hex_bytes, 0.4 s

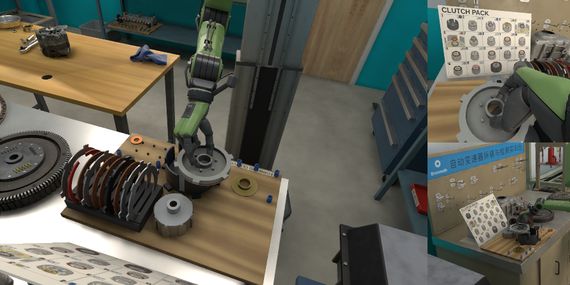R 6 479 482, 34 89 -29, -70 3 -72, 20, tips 13 23 124, 18 71 125, 6 45 63, -10 43 56. Base. Camera 617, 5 66 75, 100 -7 0

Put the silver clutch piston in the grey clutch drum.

5BD75E6E17A47E7847F198148007FE800800800800800800800800800800800800
